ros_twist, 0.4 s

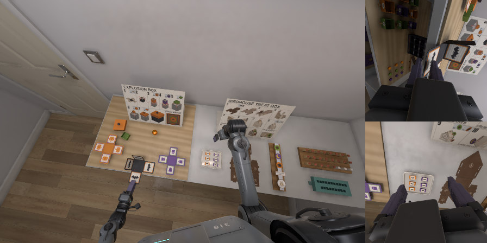R 359 -293 202, 0 0 -100, 0 -100 0, 94. L 216 326 13, 81 -29 -51, 47 -17 86, 22. Base. Camera 215 -11 988, 35 -7 -93, -20 -98 0

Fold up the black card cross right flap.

right_twist: {linear: {x: 0.000, y: 0.000, z: 0.000}, angular: {x: 0.00, y: 0.00, z: 0.00}}
right_gripper: {position: 0.094}
left_twist: {linear: {x: -0.002, y: 0.003, z: 0.000}, angular: {x: 0.00, y: -0.02, z: 0.00}}
left_gripper: {position: 0.000}
cmd_vel: {linear: {x: 0.000, y: 0.000}, angular: {z: 0.000}}
